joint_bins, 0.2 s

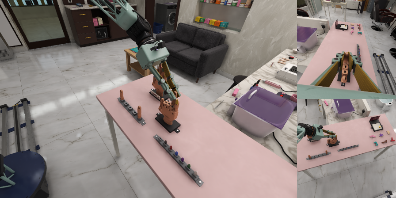R joints 20 66 67 -69 50 -60, 965 -597 1019, 2 -77 -63, -100 -1 -3, 17. Torso joints 264. Camera 571 -895 1395, 49 58 -65, 79 -62 3

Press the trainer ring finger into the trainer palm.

128 128 128 128 128 128 13 128
